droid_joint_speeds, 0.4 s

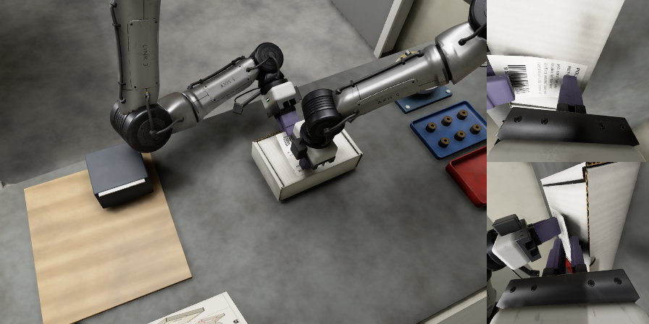R joints 23 21 -104 117 -44 -102 6, 257 -18 87, 88 1 -47, -47 0 -88, 12. L joints 79 5 -127 103 67 -57 20, 344 -21 77, 0 0 -100, 100 1 0, 0. Torso joints 469. Base. Camera 715 -378 866, -46 24 -85, 43 90 2

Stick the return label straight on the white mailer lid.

[-0.08, 0.01, 0.03, 0.02, -0.08, 0.01, -0.05, 0.87, 0.00, 0.00, 0.00, 0.00, 0.00, 0.00, 0.00, 0.99, -0.001, 0.000, 0.000, 0.000]
